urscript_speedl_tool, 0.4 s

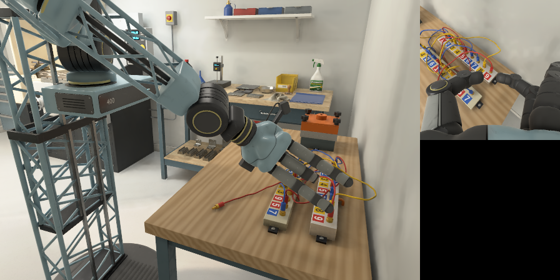R 220 293 587, 81 57 17, 23 -5 -97, 24, tips 0 -24 158, 30 123 159, 0 23 160, -30 123 159. Base. Camera 1350, 0 35 94, 100 0 0

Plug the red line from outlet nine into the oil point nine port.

speedl(in_tool([-0.061, -0.077, -0.057, 0.07, -0.65, -0.13]), a=5)
rq_move(215)
set_thumb([0.000, 0.000, 0.000])
set_index([0.000, 0.000, 0.000])
set_middle([0.000, 0.000, 0.000])
set_ring([0.000, 0.000, 0.000])
set_base([0.000, 0.000, 0.000])
